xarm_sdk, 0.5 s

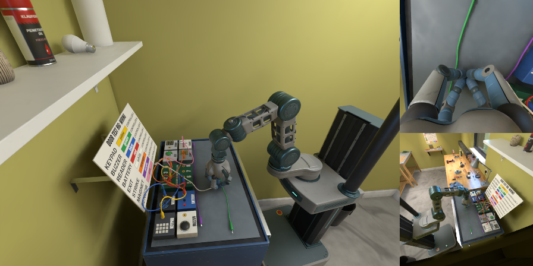R 564 9 991, 0 0 -100, 80 -60 0, 6, tips 0 -13 156, 13 0 156, 0 12 156, -12 0 156. Base. Camera 771 561 1676, -19 -81 -55, -97 23 -1
arm.set_servo_cartesian([564.3, 9.2, 991.0, 180.0, 0.0, 53.2])
arm.set_gripper_position(32)
arm.move_thumb(0.0, -12.8, 155.6)
arm.move_index(12.8, 0.0, 155.9)
arm.move_middle(0.0, 12.3, 155.9)
arm.move_ring(-12.4, 0.0, 155.8)
base.move(0.0, 0.0, 0.0)

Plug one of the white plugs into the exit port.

arm.set_servo_cartesian([564.2, 9.3, 994.0, 180.0, 0.0, 53.2])
arm.set_gripper_position(0)
arm.move_thumb(0.0, 7.2, 142.5)
arm.move_index(-18.2, 0.0, 132.9)
arm.move_middle(0.0, -18.7, 132.8)
arm.move_ring(18.6, 0.0, 132.8)
